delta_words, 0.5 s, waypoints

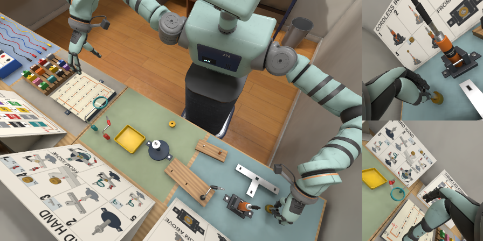R -352 455 465, 0 100 0, -59 0 -80, 81, tips 13 -10 103, 18 89 104, 3 90 105. L 308 630 -24, 0 100 0, 30 0 95, 6, tips 12 -31 104, 20 -48 105, 6 -50 105. Base. Camera 694, -1 90 44, 100 2 0

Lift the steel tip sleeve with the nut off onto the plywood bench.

R right 0 L left 1 down 11 close 6t500492497i499502499m500505498 B500500500
